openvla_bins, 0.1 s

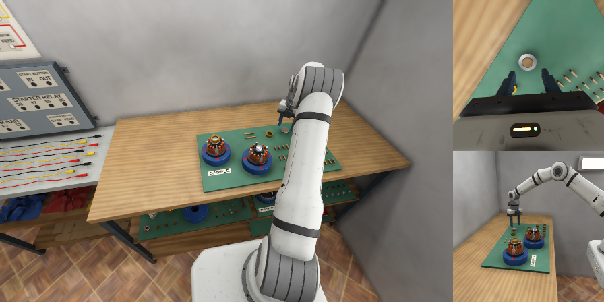R 300 -129 941, 0 68 74, 83 42 -38, 53. Base. Camera 680, 0 -67 -74

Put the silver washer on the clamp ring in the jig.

129 130 132 128 128 128 123 128 128 128
